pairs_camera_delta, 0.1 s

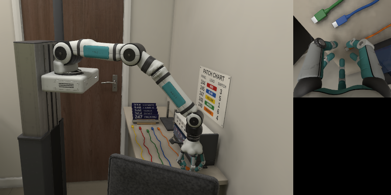R 207 335 1104, -5 96 29, 95 -5 31, 48, tips 0 -32 147, 30 -10 147, 19 26 147, -19 26 147, -30 -9 146. Base. Camera 651, 5 -96 -27

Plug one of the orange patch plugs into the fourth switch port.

position x=+1 y=+18 z=+8 rotation rx=-0.6 ry=-0.1 rz=+0.2 grip=-1 thumb thumb_x=+0 thumb_y=+0 thumb_z=+0 index index_x=+0 index_y=+0 index_z=+0 middle middle_x=+0 middle_y=+0 middle_z=+0 ring ring_x=+0 ring_y=+0 ring_z=+0 little little_x=+0 little_y=+0 little_z=+0 | base forward=+0 left=+0 turn_left=+0.0
